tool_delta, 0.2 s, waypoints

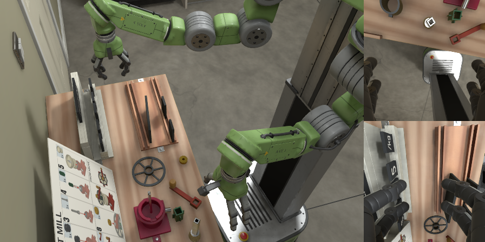R -217 927 902, 2 100 0, 97 -2 26, 48, tips 18 -32 147, 18 32 147, -18 32 147, -18 -32 147. L 138 924 424, 0 100 0, -43 0 90, 126, tips 18 74 147, 18 -74 147, -18 -74 147, -18 74 147. Base. Camera 2009, 2 80 60, 100 -2 0

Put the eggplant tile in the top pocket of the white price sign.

R501516501499500500499t500500500i500500500m500500500r500500500 L501501500500500500500 B500500500
